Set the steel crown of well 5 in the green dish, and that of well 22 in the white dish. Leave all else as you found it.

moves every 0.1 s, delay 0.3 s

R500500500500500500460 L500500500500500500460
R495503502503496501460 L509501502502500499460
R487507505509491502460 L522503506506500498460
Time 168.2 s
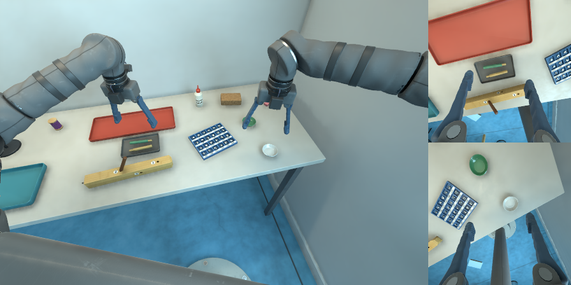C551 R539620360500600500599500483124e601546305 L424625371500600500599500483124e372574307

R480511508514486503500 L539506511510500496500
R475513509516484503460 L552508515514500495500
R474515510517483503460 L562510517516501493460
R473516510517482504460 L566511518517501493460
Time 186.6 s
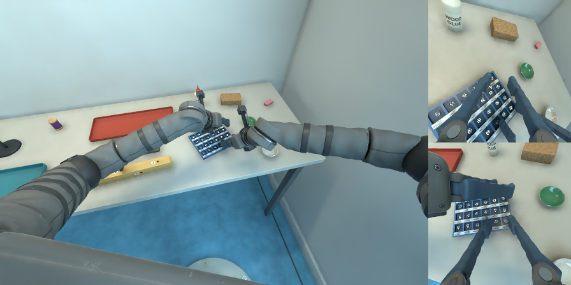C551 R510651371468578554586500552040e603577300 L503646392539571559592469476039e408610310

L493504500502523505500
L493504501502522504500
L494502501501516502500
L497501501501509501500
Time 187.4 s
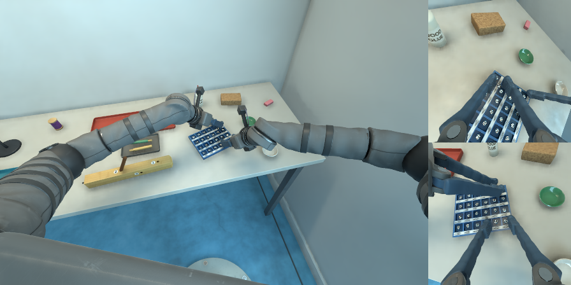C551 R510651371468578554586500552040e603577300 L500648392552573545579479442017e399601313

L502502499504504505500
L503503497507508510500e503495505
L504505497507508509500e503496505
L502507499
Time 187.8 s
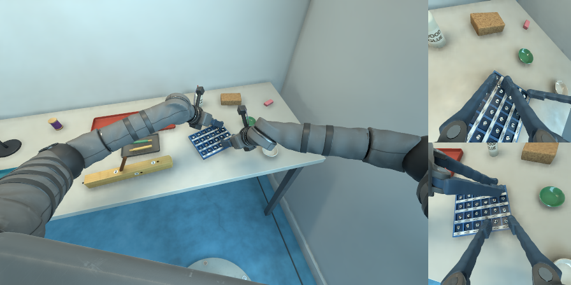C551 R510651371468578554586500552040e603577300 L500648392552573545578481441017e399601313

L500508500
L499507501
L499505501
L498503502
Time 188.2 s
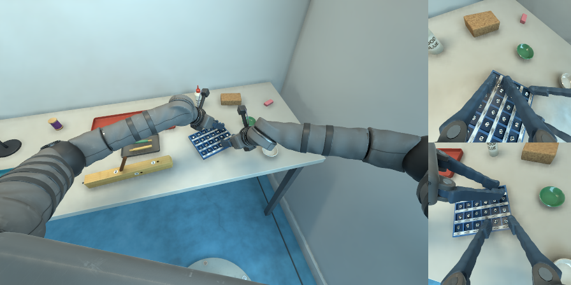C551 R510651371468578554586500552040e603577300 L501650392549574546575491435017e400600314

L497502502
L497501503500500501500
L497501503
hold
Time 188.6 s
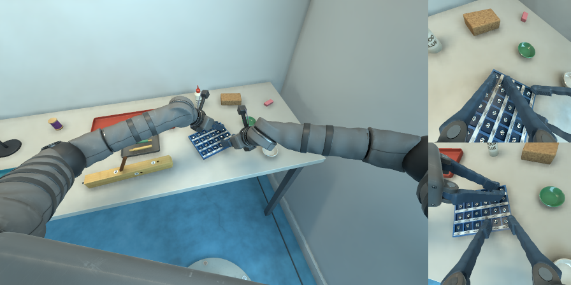C551 R510651371468578554586500552040e603577300 L500651392549574546575491435017e400601314

L499499501500500500500
L501498500
L502494499
L503491499
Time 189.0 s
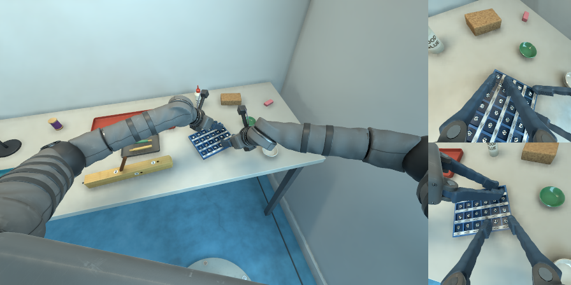C551 R510651371468578554586500552040e603577300 L500651392549574546575491435017e400600314

L502492499
hold
hold
hold
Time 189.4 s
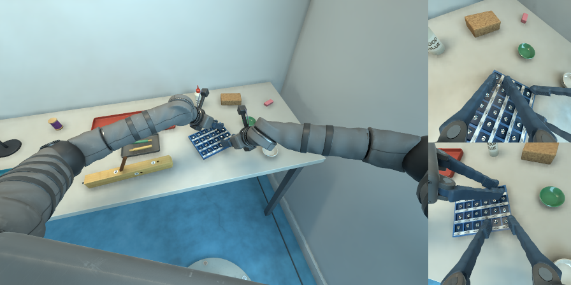C551 R510651371468578554586500552040e603577300 L500649392549574546575491435017e400600314

hold
L500504501496499495500
L500507501492498490500
L499510501492498491500
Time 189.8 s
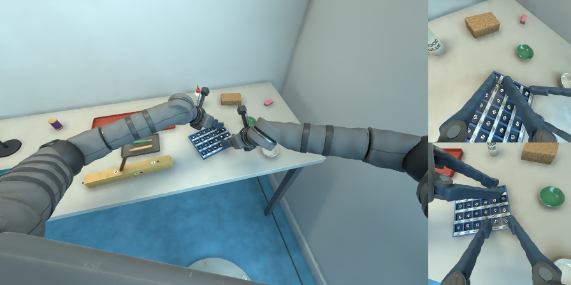C551 R510651371468578554586500552040e603577300 L500648392549574546575491435017e400600315

L500510501
L500508500
hold
hold
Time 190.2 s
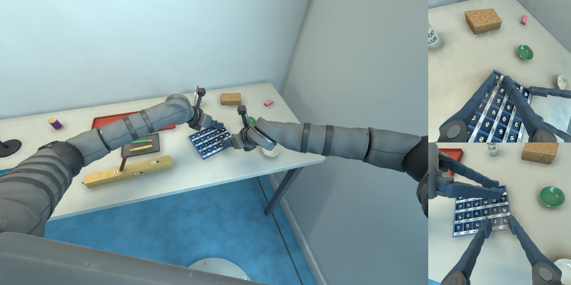C551 R510651371468578554586500552040e603577300 L500650392554573542575481437017e399600314

L500502501500500500492
hold
hold
hold
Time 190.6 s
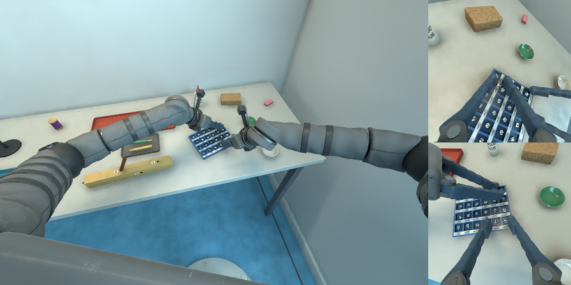C551 R510651372468578554586500552040e603577300 L500651392555573542575480437017e399601313

L500501501500500500497
hold
hold
L500499500
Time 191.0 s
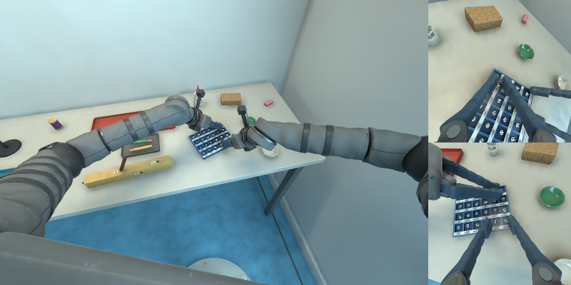C551 R510651372468578554586500552040e603577300 L500651392555573541575479437010e399601313

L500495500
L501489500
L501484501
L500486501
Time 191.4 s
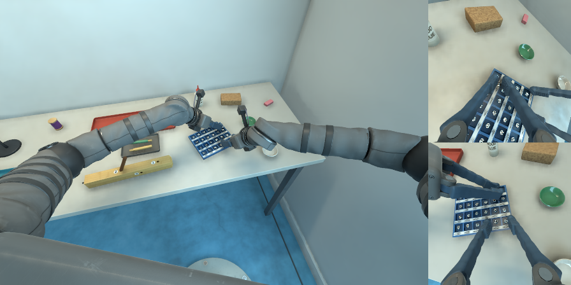C551 R510651371468578554586500552040e603577300 L500651392555573541575479437009e399601313

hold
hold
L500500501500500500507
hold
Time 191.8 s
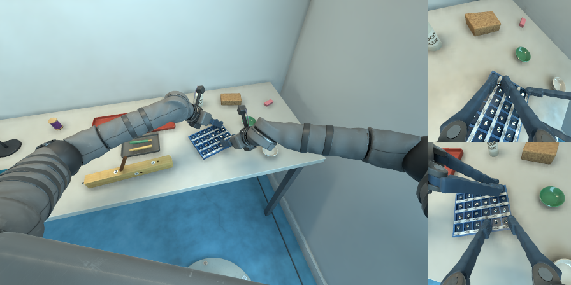C551 R510651371468578554586500552040e603577300 L500647392555573542575480437010e398599314

hold
hold
hold
hold
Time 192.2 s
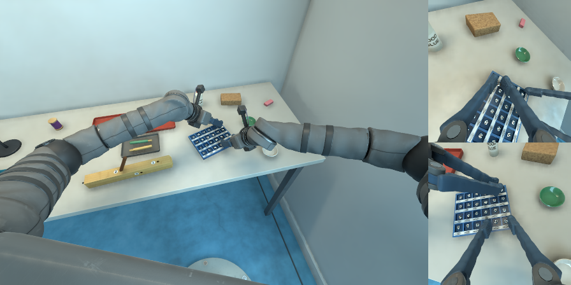C551 R510651371468578554586500552040e603577300 L500647392555573542575480437009e398599314

hold
L510494504500502502500
L520488507500505504500
L536486512501508507500
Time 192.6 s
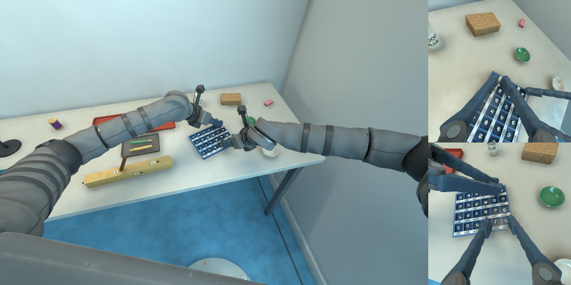C551 R510651371468578554586500552040e603577300 L500647392555573542575480437010e398599314

L547489515502511510500
L555494517502512512500
L558498518502513512500
L556503517502512512500
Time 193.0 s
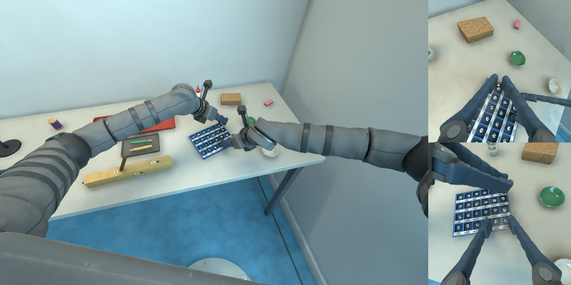C551 R510651372468578554586500552040e603577300 L507643394554575539572483433009e404597318

L550506516503511510500
L539508512502508508500
L528510509502506506500
L518510506
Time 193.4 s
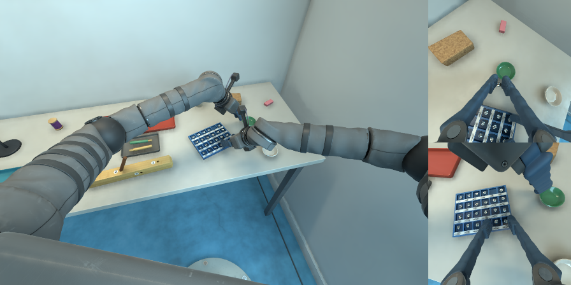C551 R510651372468578554586500552040e603577300 L526643400548581533563494423009e425592327

L511509504501502502500
L505506502
hold
hold
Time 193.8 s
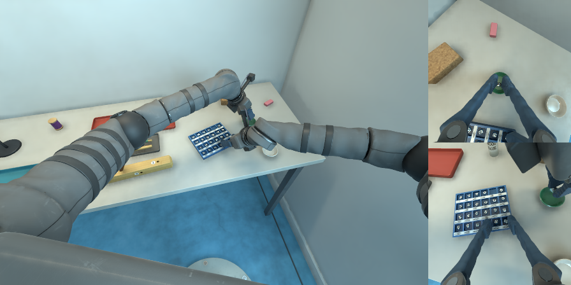C551 R510651372468578554586500552040e603577300 L535646403545584531558499418009e441589329

hold
L500501501
hold
L501504500
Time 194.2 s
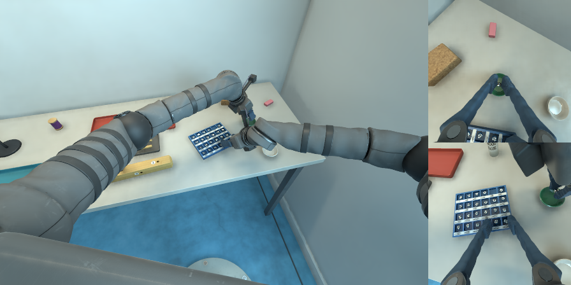C551 R510651371468578554586500552040e603577300 L536647403545584531557500418009e443589329

L501509499
L502513499
L501515499
L501513500
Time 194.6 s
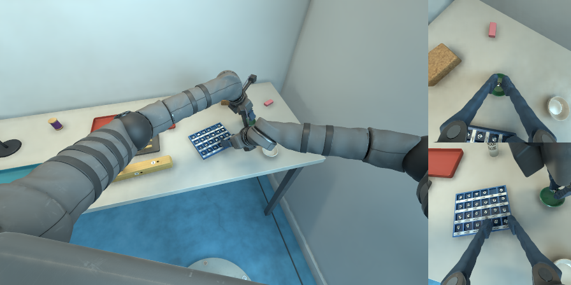C551 R510651371468578554585500552040e603577300 L536647403545584531557500418009e443589329

L500511500
L500507501500500500510
L500504501500500500505
hold
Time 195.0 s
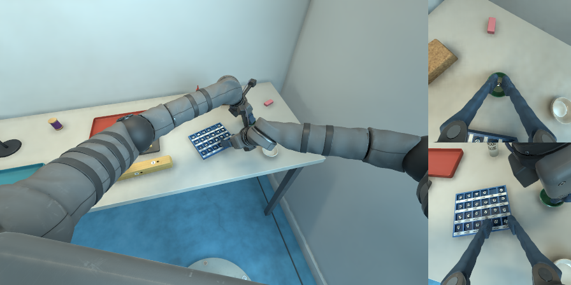C551 R510651371468578554585500552040e603577300 L537652403545584531557500418009e444591328

hold
hold
hold
hold
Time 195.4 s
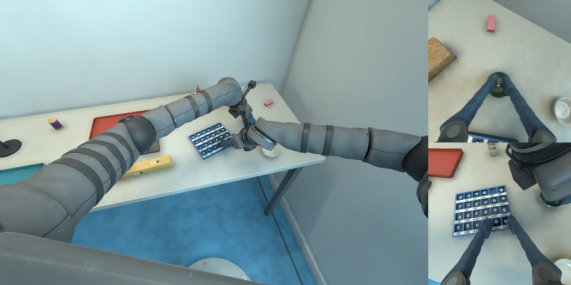C551 R510651372468578554585500552040e603577300 L537653403545584531557500418009e445592328

hold
hold
hold
R501508498 L499496501
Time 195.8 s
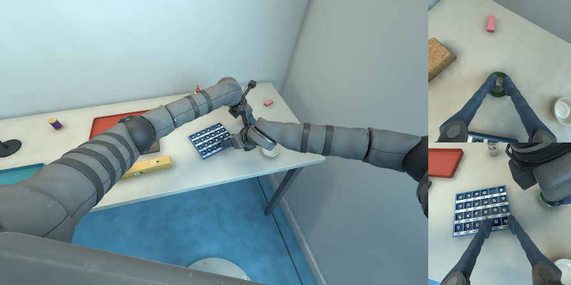C551 R510651372468578554585500552040e603577300 L537653403545584531557500418014e445592328

R501502498 L499491500
R501495498 L500483500
R501489498499501499500 L499478499499499501500
R500486499500507498500 L493478497496495501500
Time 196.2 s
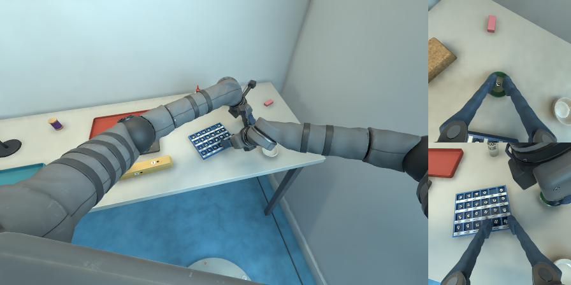C551 R510651371468578554585500552040e603577300 L536652403545584531557500418015e444592328

R498486500501514497500 L485481493491490502525
R496490499502520497500e477487517 L478486490488485503500
R496494499503523496500e465464527 L474490489485483503500
R497496498503524496500e454447532 L473495488485482504500
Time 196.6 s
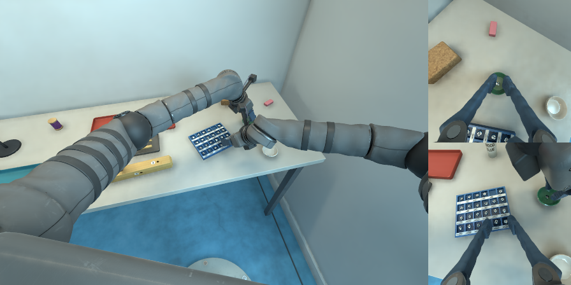C552 R515648370471579554587499549040e608575300 L540646401543585531560498420015e448589328

R499497499503524496500e448447530 L473497488484482504500
R500498499503525495500e447460524 L473497487484482504500
R500499499503525495500e448475518 L473498487484482504500
R499499498503524495500e447482515 L473499487484482503500
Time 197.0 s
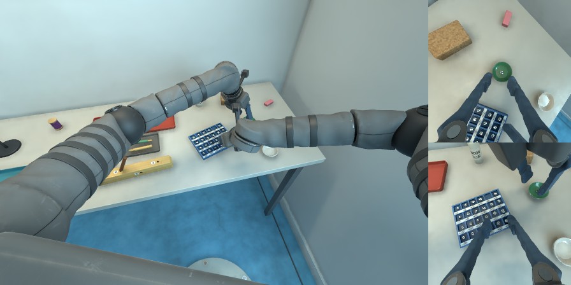C552 R514646369491578562597494522040e594562310 L531643397534591523576488436040e443585330

R498500497503524496500e446483512 L472500487484482503500
R498501497503522496500e446484509 L473500487484482503500
R497502497502520496500e450487506 L473500487484482504500
R499502498501514497500e465491503 L473501487484482504500
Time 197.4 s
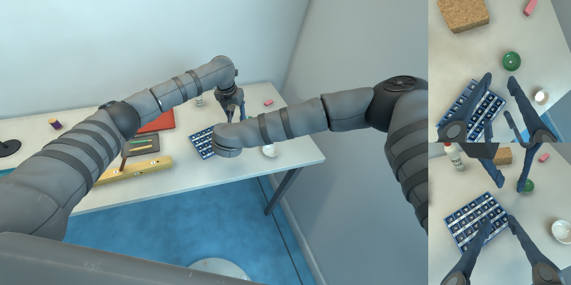C551 R509645370510576565599490498040e576556314 L518642394528595514586482453040e436583331

L473501487484482504500
L473501487484483504500
L474500487485483504500
L474500487485482504500
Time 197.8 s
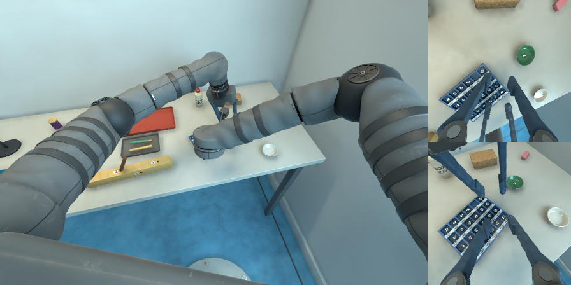C551 R508646369525574563596486477040e561551317 L509642390522597502595479476040e433581332

L473501487484482503500
L474501487484482503500
L474502487484482503500
L473502487484482504500
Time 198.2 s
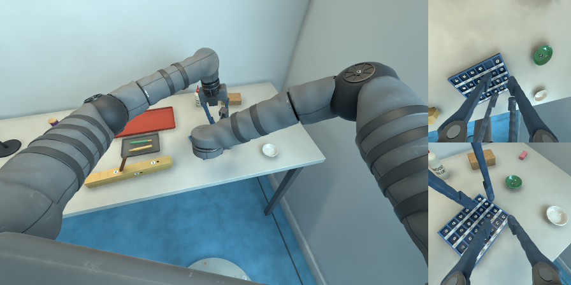C551 R508646369527574562596486476040e559551317 L500642386519598490598480499040e430579332

L474503487484482504500
L474504487484482504500
L474506487485482503500
L476507488486483503500
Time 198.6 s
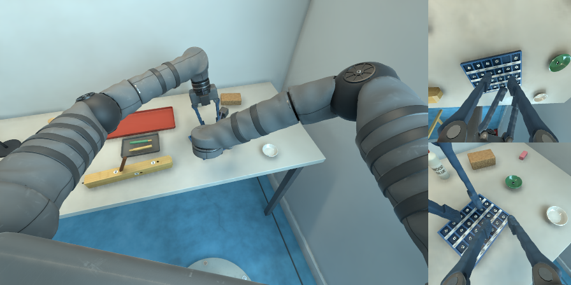C551 R508646369526574562596486476040e559551317 L492643381520595476596486523040e426578332

L478508489487485503500
L484509491489489502500
L489509494493493501500
L494506497496496501500
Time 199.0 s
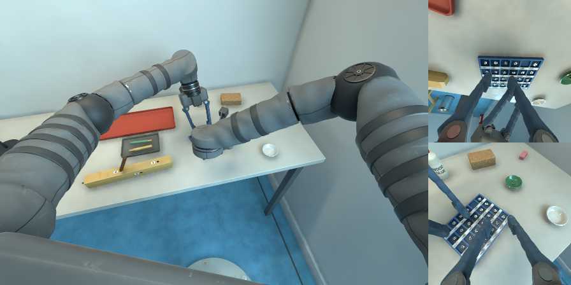C551 R508646369526574562596486476040e559551317 L483645377522591465590495543040e422578332

L497503499
hold
hold
hold
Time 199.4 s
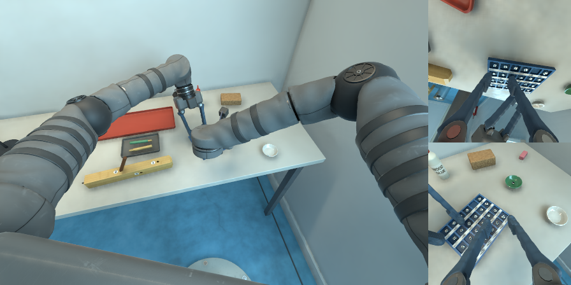C551 R508646369526574562596486476040e559551317 L480647375524588460586500551040e420579331

hold
hold
L500499499
hold
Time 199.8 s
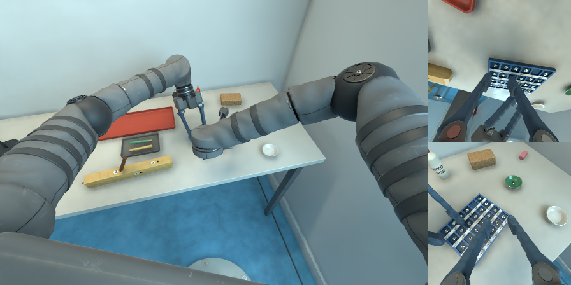C551 R508646369526574562596486476040e559551317 L480647375524588460586500551040e420579331

hold
L500500500
hold
hold
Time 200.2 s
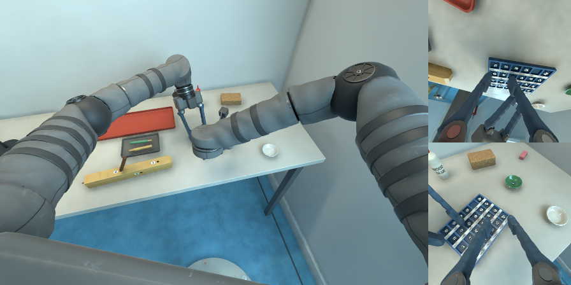C551 R508646369526574562596486476040e559551317 L480647375524588460586500551040e420579331

R502502500 L501505499
R503505500 L501510499
R503508500 L501513499
R502508500 L501514499
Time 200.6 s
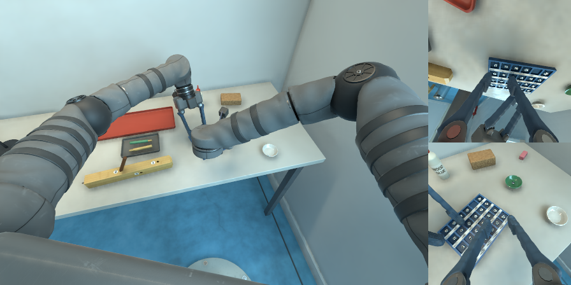C551 R508646369526574562596486476040e559551317 L480647375524588460586500551040e420579331

R501508500 L501514499
R500507499 L501513499
R501505499 L500513499
R503503499
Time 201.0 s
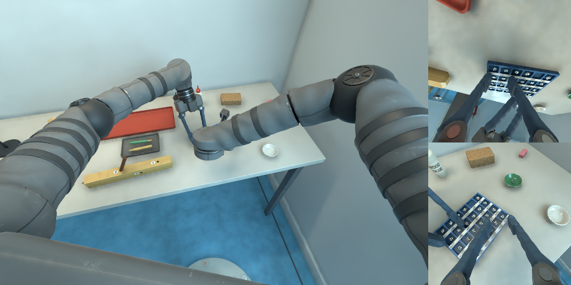C551 R509648369527574562596486476040e559552317 L480651375524588460586500551040e421581331

R505502499
R506502499
R505502499
R504501500
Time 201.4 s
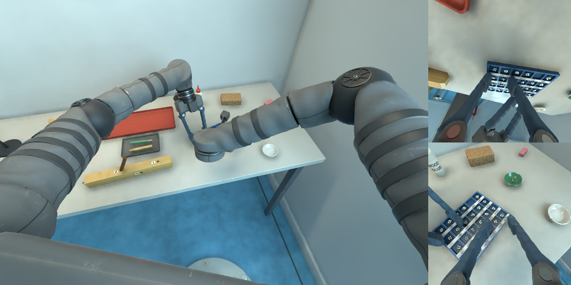C551 R509649369526573563596486476040e559553317 L480651375524588460586500551040e422581331

R502499500
R499497501
R494497503
R490499504
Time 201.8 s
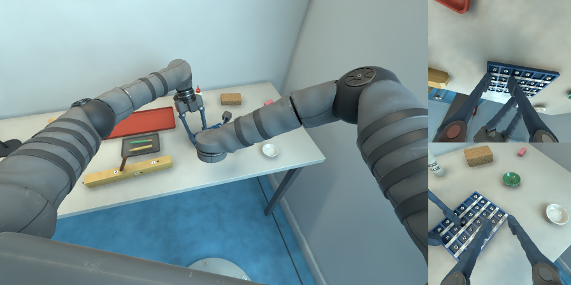C551 R511649368526573563596486476040e560553317 L480651375524588460586500551040e422581331

R492500503
R495501502
hold
hold
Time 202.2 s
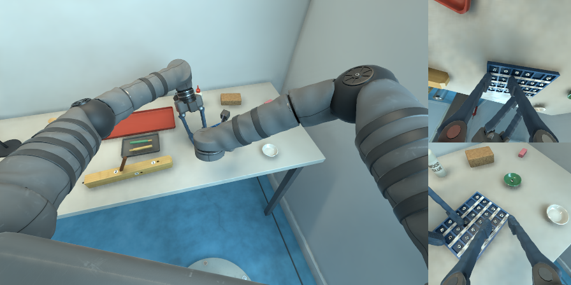C551 R509649369527574562596486476040e559552317 L480651375524588460586500551040e422581331

hold
hold
hold
R500501502
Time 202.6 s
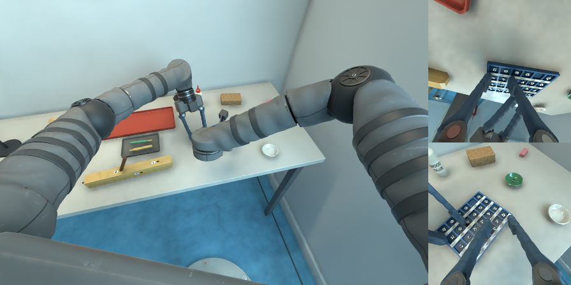C551 R508649369527574562596486476040e558552317 L480651375524588460586500551040e422581331

hold
hold
hold
hold
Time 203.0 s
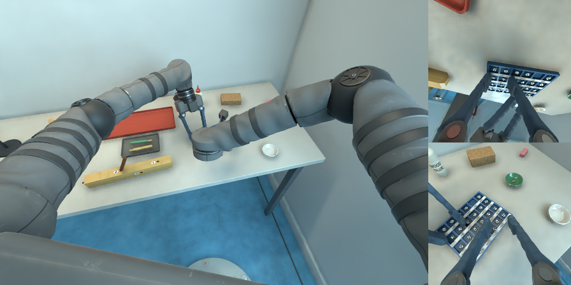C551 R508649369526574562596486476040e558552317 L480651375524588460586500551040e422581331

hold
hold
hold
hold
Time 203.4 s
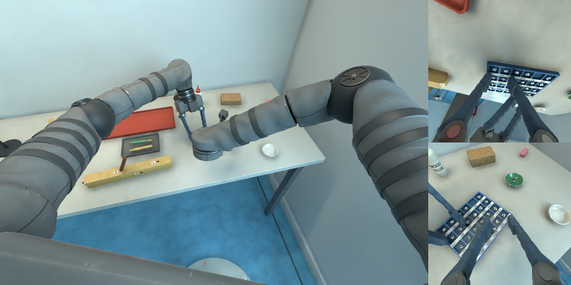C551 R508649369526574562596486476040e558553317 L480651375524588460586500551040e422581331

R500504501
R501507502
R501509502
R501507502
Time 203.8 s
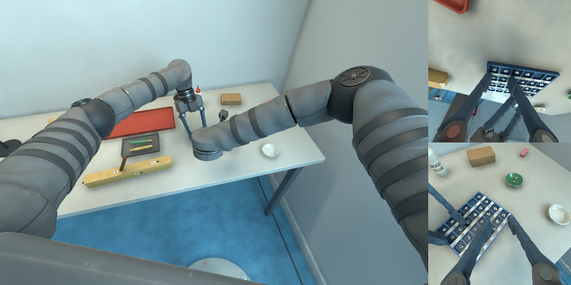C551 R508649369526574562596486476040e558553317 L480651375524588460586500551040e422581331

R502504501
R503502501500500499500
R503500501498500492500
R502498501496500485500
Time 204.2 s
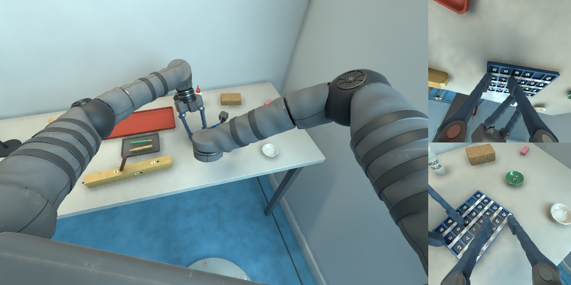C551 R508651369526574562596486476040e558554317 L480651375524588460586500551040e422581331

R501497502495500479500
R500496502494500477500
R500496502494500476500
R500496502494501476500e451506491
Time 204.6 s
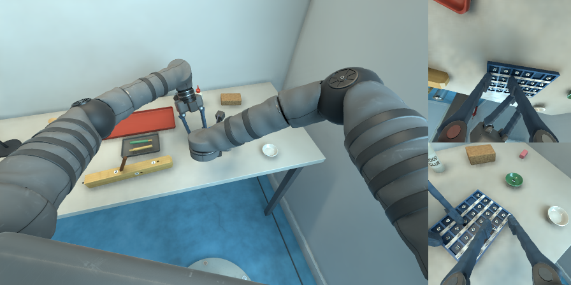C551 R508650370533572561594477477040e554553317 L480651375524588460586500551040e422581331

R499496502494501476500e456513490
R499496502495500478500e464519490
R500497501496500485500e479516494
R502497501e492510497
